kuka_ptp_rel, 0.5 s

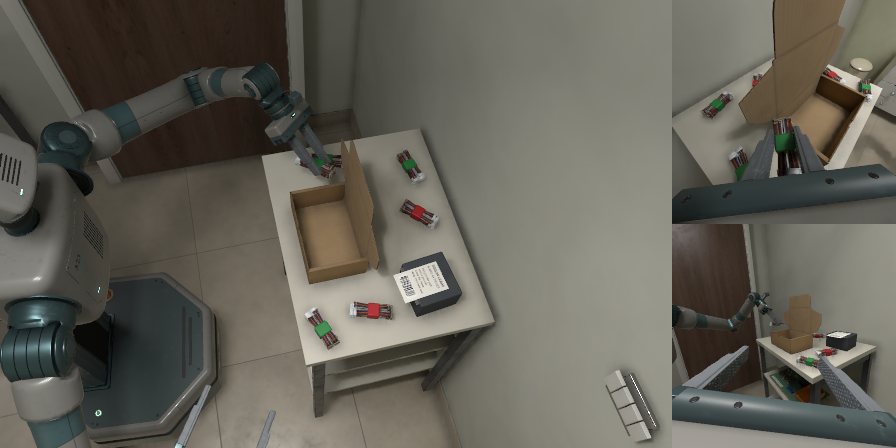R joints -2 43 41 120 -55 81 -29, 438 -370 149, 43 90 -7, 88 -43 -20, 128. L joints 61 45 -33 112 -105 85 17, 674 204 131, 50 -50 -71, -61 -78 13, 34. Torso joints 521. Base. Camera 571 -599 1296, 9 47 -88, 99 -13 3

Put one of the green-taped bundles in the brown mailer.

L: PTP_REL {A1 5.38, A2 -10.58, A3 -10.63, A4 5.52, A5 -20.53, A6 14.41, A7 27.21}
L: GRIP(24.3)
